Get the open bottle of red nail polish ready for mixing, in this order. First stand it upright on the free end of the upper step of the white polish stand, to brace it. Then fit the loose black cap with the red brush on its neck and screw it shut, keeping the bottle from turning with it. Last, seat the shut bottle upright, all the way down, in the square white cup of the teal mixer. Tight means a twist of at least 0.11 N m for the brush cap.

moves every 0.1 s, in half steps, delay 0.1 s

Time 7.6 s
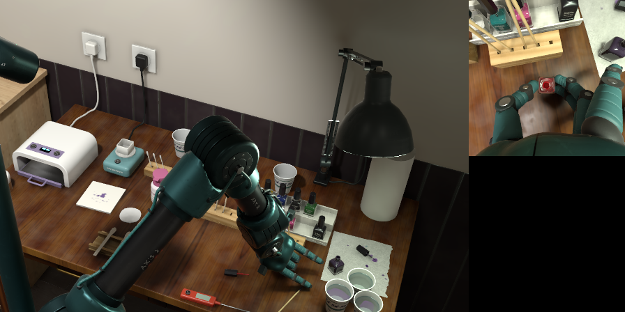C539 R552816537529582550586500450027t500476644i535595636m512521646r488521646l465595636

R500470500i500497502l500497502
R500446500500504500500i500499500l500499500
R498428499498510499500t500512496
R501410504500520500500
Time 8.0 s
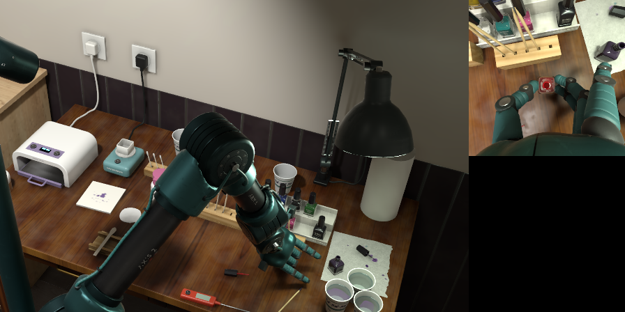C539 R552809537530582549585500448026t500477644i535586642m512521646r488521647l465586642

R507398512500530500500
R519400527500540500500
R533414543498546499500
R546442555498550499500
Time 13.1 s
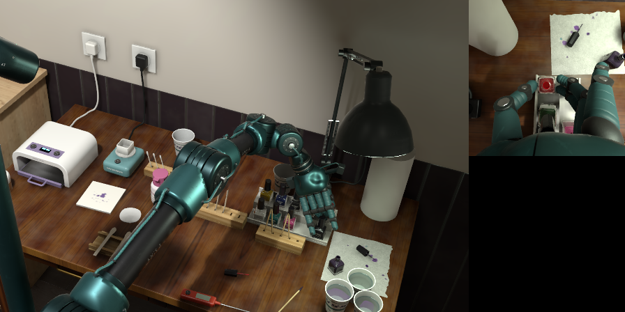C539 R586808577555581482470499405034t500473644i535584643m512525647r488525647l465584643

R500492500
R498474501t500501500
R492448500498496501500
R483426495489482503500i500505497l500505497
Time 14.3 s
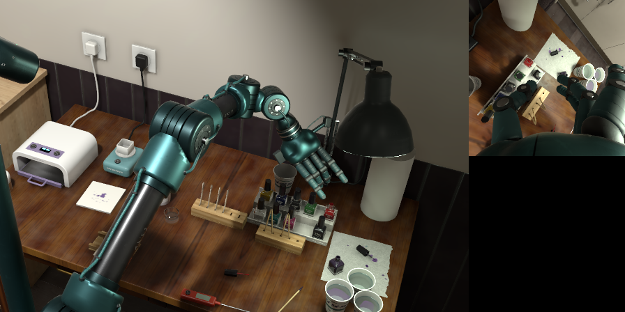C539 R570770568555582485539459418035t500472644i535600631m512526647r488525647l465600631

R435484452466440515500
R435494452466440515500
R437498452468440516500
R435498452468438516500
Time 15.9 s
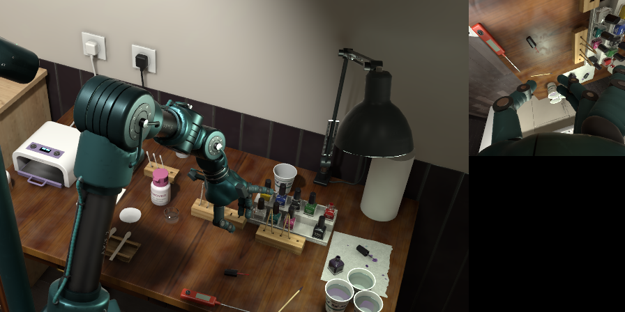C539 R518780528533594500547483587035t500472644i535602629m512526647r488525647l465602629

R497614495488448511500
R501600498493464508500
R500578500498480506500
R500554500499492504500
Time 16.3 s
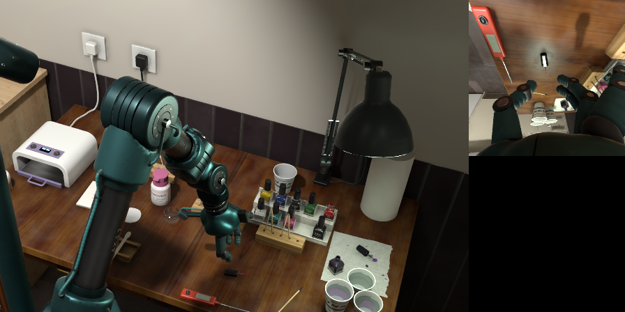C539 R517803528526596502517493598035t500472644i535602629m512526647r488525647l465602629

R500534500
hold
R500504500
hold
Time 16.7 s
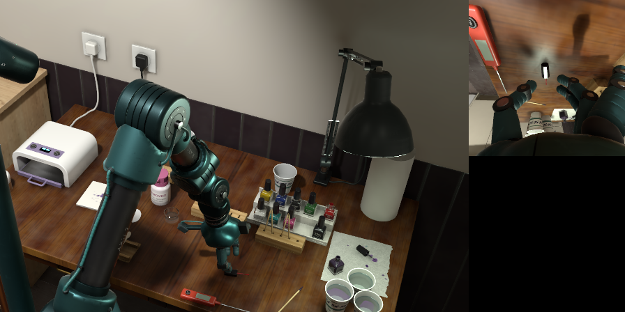C539 R517809528525597503515493599035t500472644i535602629m512526647r488525647l465602629

hold
R502512501500498500500t500503500m500497500r500497500
R504528501t500501500m500499500r500499500
R504540499t500506499i500498502m500496499r500495499l500498502
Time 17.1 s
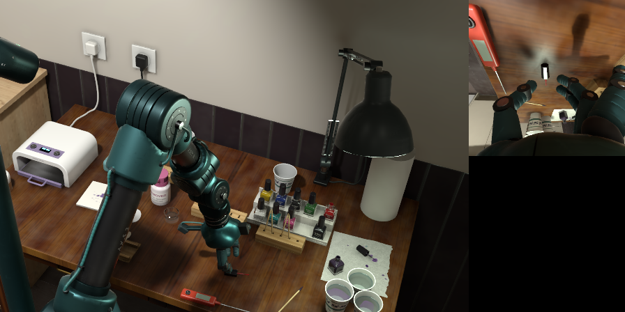C539 R518811528525597503515494599033t500473644i535602629m512524647r488524647l465602629

R504540501t500502500i500501500m500498500r500497500l500501500
R504532501501498498500t500503499m500497499r500497499l500500501
R504518501t500507498i500497502m500494499r500495499l500497502
Rt500501500i500500499m500500501r500499500l500500499
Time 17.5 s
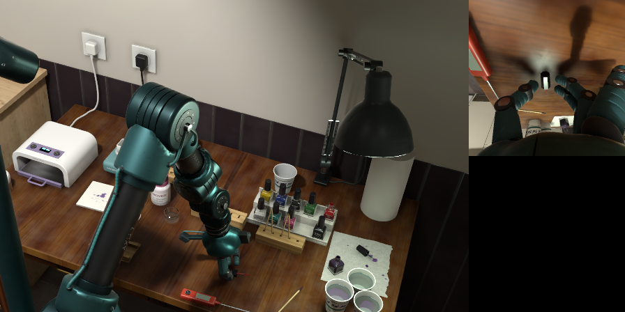C539 R518818528526597503514493599026t500476644i535601631m512521646r488520646l465601631

R500502500t500504500i500501499m500498500r500497500l500499500
Rt500499501i500502498m500502501r500502501l500503498
Rl500501499
Rt500498501i500503498l500502499
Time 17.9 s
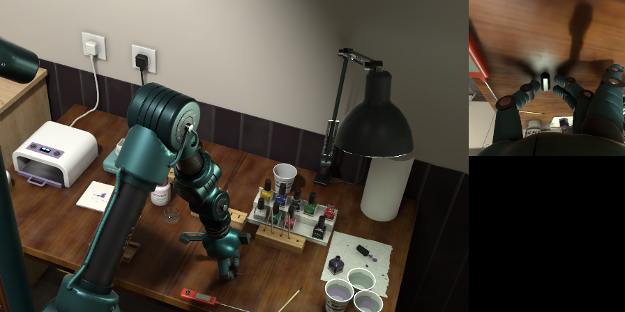C539 R518818528526597503514493599024t500478644i535597634m512521647r488520646l465602629

Ri500506495
R500502500r500501500
Ri500503497
R500504500
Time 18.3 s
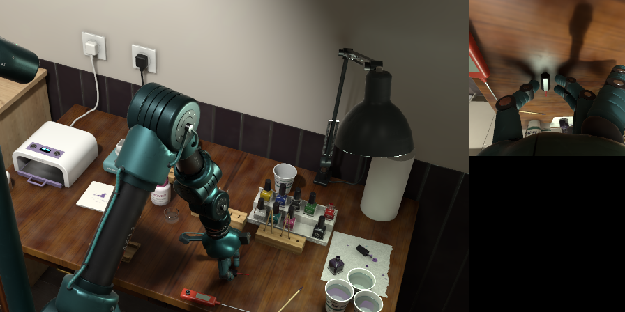C539 R518818528526597503514493599026t500477644i535602630m512521647r488521647l465603629

hold
R500504500
hold
R500504500
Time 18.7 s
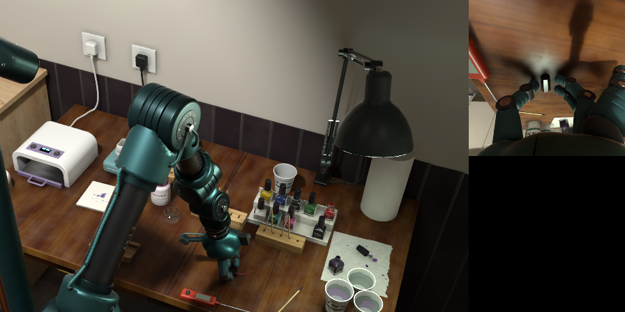C539 R518819528526597503514493599026t500477644i535603629m512521647r488521647l465603629

R500500500
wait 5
Rt500503500m500497500r500497500
Rt500505500m500495500r500495500
Rt500505500m500495500r500495500
Rt500505500m500494500r500495500
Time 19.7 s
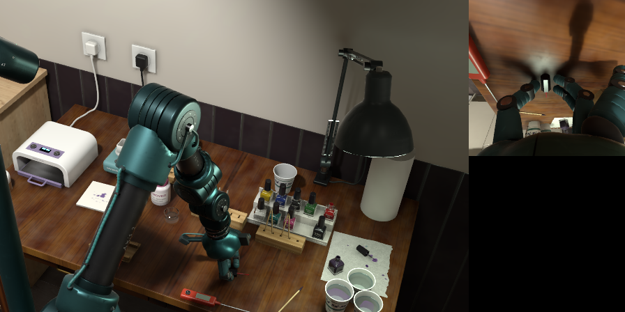C539 R518819528526597503514493599019t500480644i535603629m512517647r488517647l465603629

Rt500505500m500494500r500495500
Rt500505500m500494500r500495500
Rt500501499m500498499r500499499
Rt500505498i500498502m500496498r500497498l500498501
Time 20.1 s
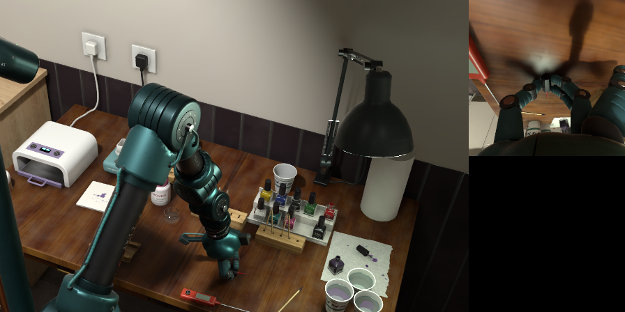C539 R518819528526597503514493599014t500482645i535603629m512514647r488514647l465603629

Rt500508497i500494505m500494497r500494498l500495504
Rt500510496m500493497r500493498l500492506
Ri500494505m500493497l500493505
Ri500494505m500492497l500496503
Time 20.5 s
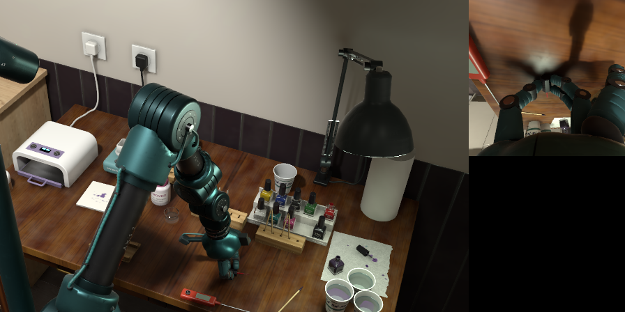C539 R518819528526597503514493599012t500483644i535597634m512514647r488514646l465591638

Ri500493505r500493497l500499501
Ri500493505
Ri500493504l500501499
R500494500i500493504
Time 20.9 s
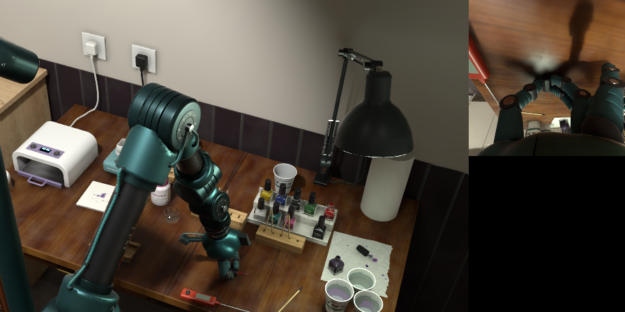C539 R518819528526597503514493599012t500483644i535589640m512514647r488513646l465589640

R500474500
R500452500503504503500i500494503l500497502
R500428500512510508500i500495503l500495503
R502412499521520513500
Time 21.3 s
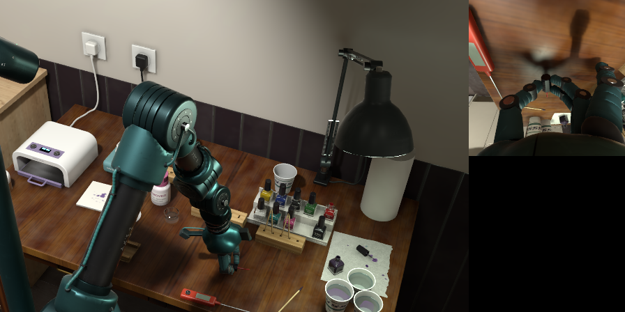C539 R518810528524597506517490598012t500483644i535582643m512514647r488513646l465587641

R503398497532530518500i500497501l500498501
R507396498539536522500i500499500l500499501
R516400503543536525500
R530414513542536527500i500498500r500494498
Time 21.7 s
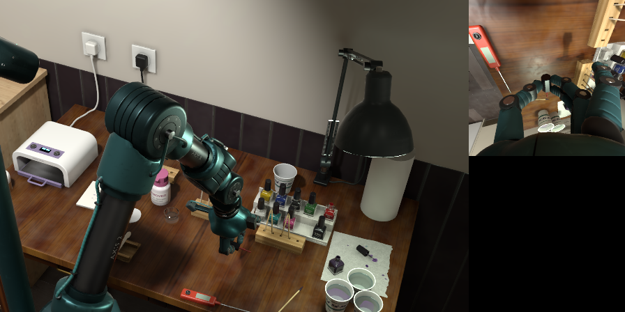C539 R519789528513596526542470586012t500483644i535580644m512514647r488513646l465585642

R547432524543536529500i500498501l500503498
R559452532543534529500
R570472539543532531500
R574488545544530534500
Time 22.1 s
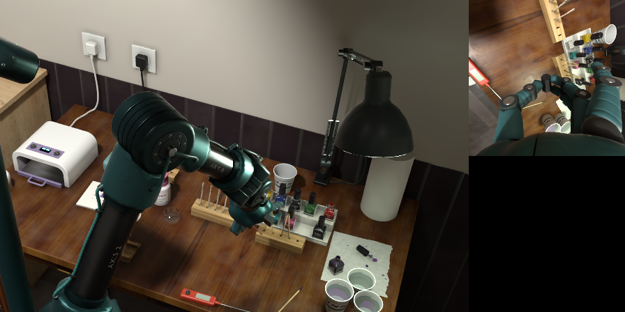C539 R530778535504586551568460562012t500483644i535578645m512514647r488514646l465586642

R582500547544528536500
R586504548546526536500
R587506551545522538500
R592508554544518540500
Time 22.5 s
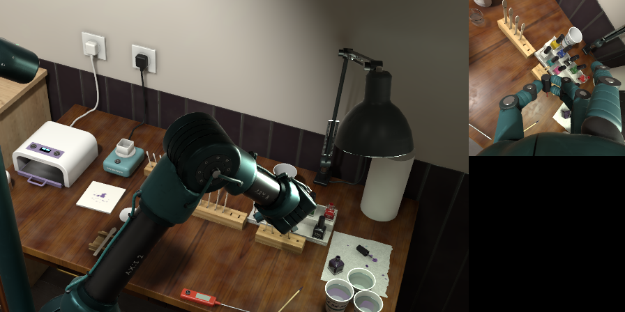C539 R547777546495566575587466536012t500483644i535578645m512514647r488514646l465586642

R600508558544514542500
R603508561540510541500
R599508560533504537500
R591508558528500531500
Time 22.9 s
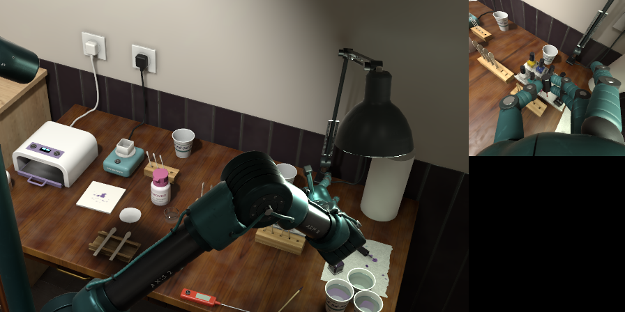C539 R567777559485542589596485523012t500483644i535578645m512514647r488514646l465586642

R583510551522498525500
R570510546516498517500
R562510543513498514500
R556518544511498512500
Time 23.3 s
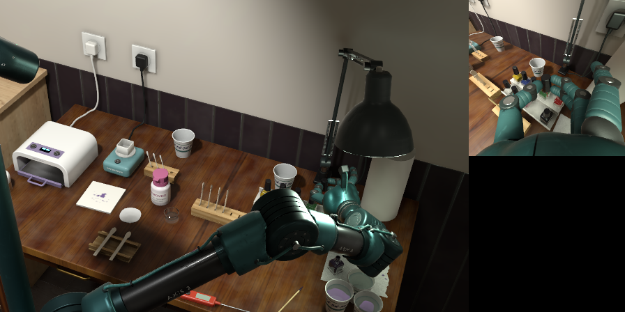C539 R582778568478530593597496524012t500483644i535578645m512514647r488514646l465586642

R548526541508500509500
R534528535505500506500
R516528523
R504522514
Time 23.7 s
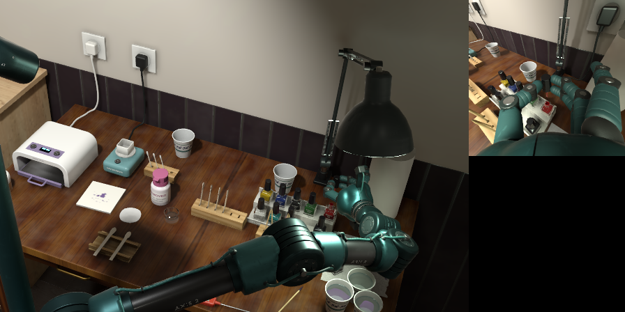C539 R589783575476526593597500525012t500483644i535578645m512514647r488514646l465586642

hold
hold
hold
R499506498
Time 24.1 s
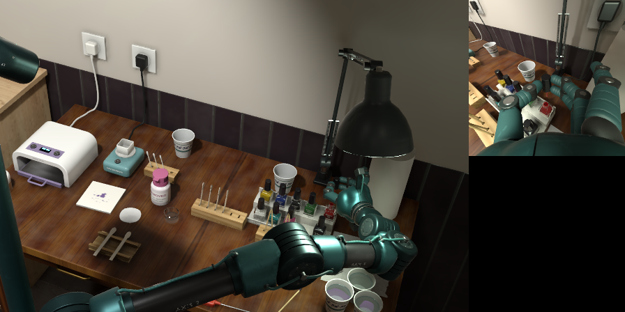C539 R589784576476525594597500525012t500483644i535578645m512514647r488514646l465586642

R500512494
R498518491499502502500
R498520493
R499516496499500502500
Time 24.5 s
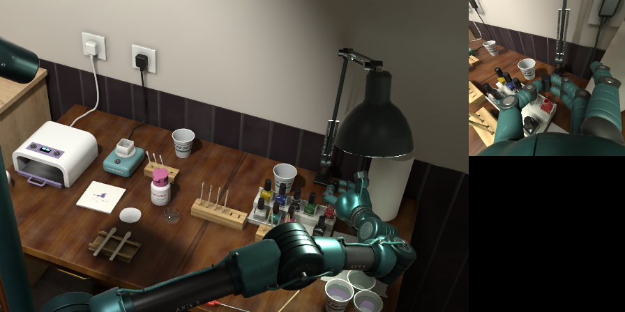C539 R589787575477525594597501524012t500483644i535578645m512514647r488514646l465586642

R501514498
R501512498
R500510500
R500512500
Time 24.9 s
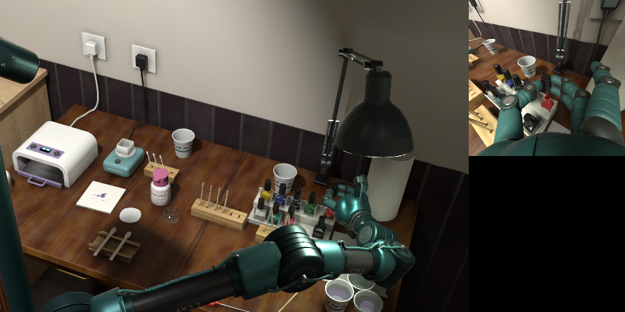C539 R589790574476525594597501524012t500483644i535578645m512514647r488514646l465586642

R500514500
R500516500
R500518500
R500518500
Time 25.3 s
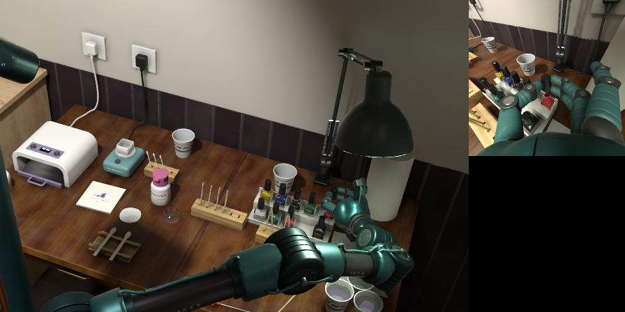C539 R589793574476525594597501524012t500483644i535578645m512514647r488514646l465586642

R500518500
R500514500
R500512500
R500508500
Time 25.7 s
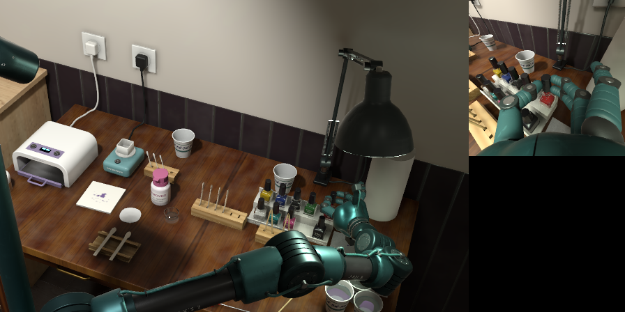C539 R589796574476525594597501524012t500483644i535578645m512514647r488514646l465586642

R500506500
hold
R500502500
hold
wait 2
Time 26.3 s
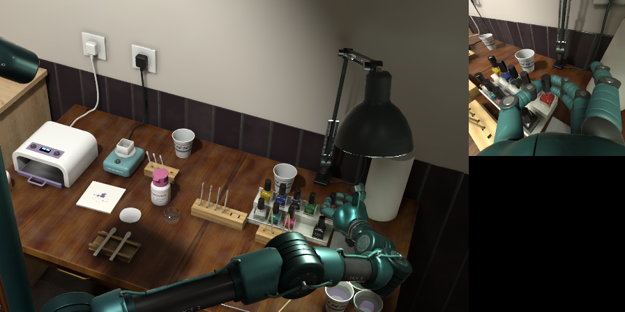C539 R589797574476525594597501524012t500483644i535578645m512514647r488514646l465586642

R500500500498500499500
R500502500
R500504500498500499500
R500506500
R500504500
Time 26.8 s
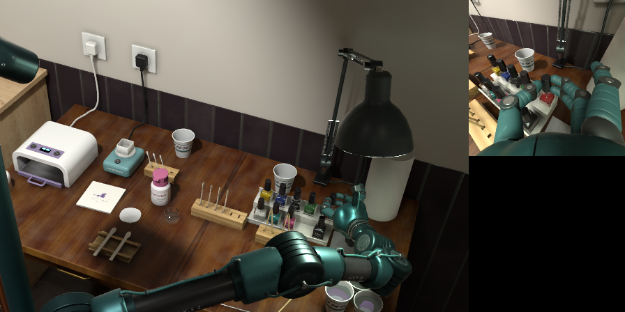C539 R589798574476527593597501524012t500483644i535578645m512514647r488514646l465586642

R500506500
R500506500
R500506500
R500506500
